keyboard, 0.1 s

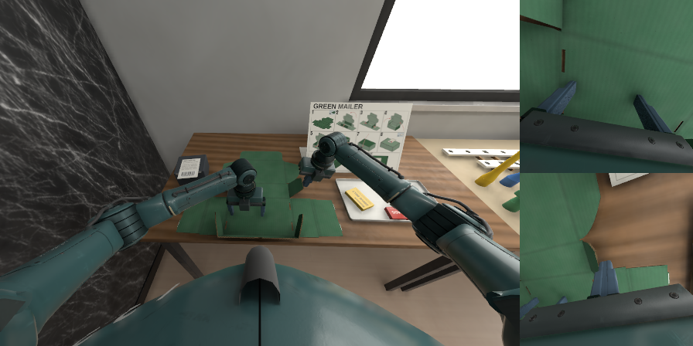R 178 500 447, -16 98 14, 99 17 -2, 0. L -47 551 349, 0 100 1, 100 0 -4, 100. Base. Head 0 45. Camera 565, 0 71 71, 100 0 0

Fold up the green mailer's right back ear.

R> a8 r1 j3
